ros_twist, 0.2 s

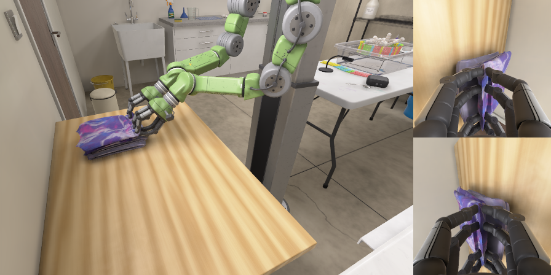R 543 -70 66, 81 11 -58, -58 -7 -81, 2, tips 19 -11 145, 18 6 143, -18 8 143, -18 -11 146. L 527 48 64, 81 10 -58, 58 7 81, 1, tips 18 11 145, 18 -6 143, -18 -7 143, -18 10 145. Base. Camera 523 797 518, -27 -78 -57, -95 32 1

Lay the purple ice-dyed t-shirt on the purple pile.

right_twist: {linear: {x: -0.006, y: -0.001, z: 0.010}, angular: {x: -0.01, y: 0.09, z: 0.00}}
right_gripper: {position: 0.000}
right_thumb: {thumb_x: 0.000, thumb_y: 0.000, thumb_z: 0.000}
right_index: {index_x: 0.000, index_y: 0.000, index_z: 0.000}
right_middle: {middle_x: 0.000, middle_y: 0.000, middle_z: 0.000}
right_ring: {ring_x: 0.000, ring_y: 0.000, ring_z: 0.000}
left_twist: {linear: {x: -0.004, y: -0.003, z: 0.012}, angular: {x: 0.00, y: 0.09, z: 0.00}}
left_gripper: {position: 0.000}
left_thumb: {thumb_x: 0.000, thumb_y: 0.000, thumb_z: 0.000}
left_index: {index_x: 0.000, index_y: 0.000, index_z: 0.000}
left_middle: {middle_x: 0.000, middle_y: 0.000, middle_z: 0.000}
left_ring: {ring_x: 0.000, ring_y: 0.000, ring_z: 0.000}
cmd_vel: {linear: {x: 0.000, y: 0.000}, angular: {z: 0.00}}
